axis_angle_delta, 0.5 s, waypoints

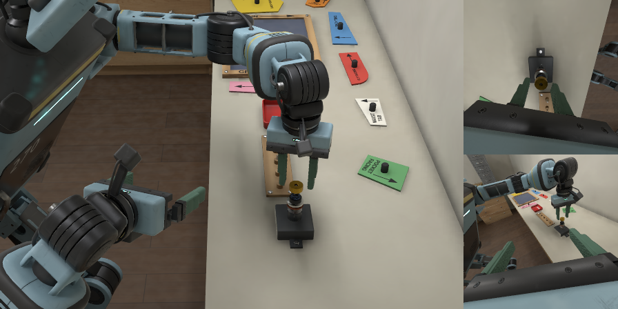R 465 -194 270, 9 93 -36, 100 -7 6, 110. L 611 74 118, 0 1 -100, -100 -8 0, 42. Base. Camera 810 -883 884, -26 77 -59, 95 32 -1

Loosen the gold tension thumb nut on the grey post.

right position: 0.0 0.0 0.0
left position: 0.0 0.0 -1.4; rotation: -0.86 0.02 -0.51 0.1
base: 0.0 0.0 0.0
